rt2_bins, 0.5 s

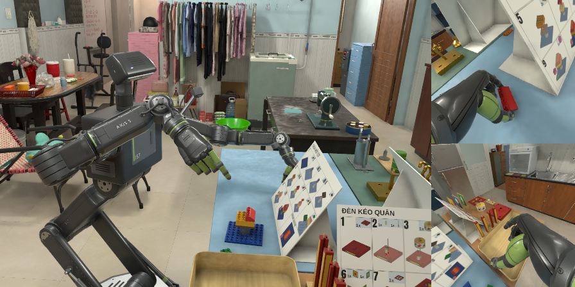R 526 -294 352, 50 41 -76, 64 -77 0, 54, tips 15 0 124, 14 94 125, 7 43 74, -10 40 66, -21 39 60. L 611 363 18, -7 -30 -95, -97 22 0, 39, tips 15 -8 124, 14 -81 125, 6 -43 68, -10 -40 61, -21 -40 55. Base. Camera 850 -1145 739, -35 88 -33, 92 38 3

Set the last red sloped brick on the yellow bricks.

0 128 128 128 128 128 128 113 128 128 128 128 128 128 128 128 128 128 128 128 128 128 128 110 139 201 128 128 128 190 128 128 128 128 128 128 128 128 126 128 127 126 128 128 126 128 128 128
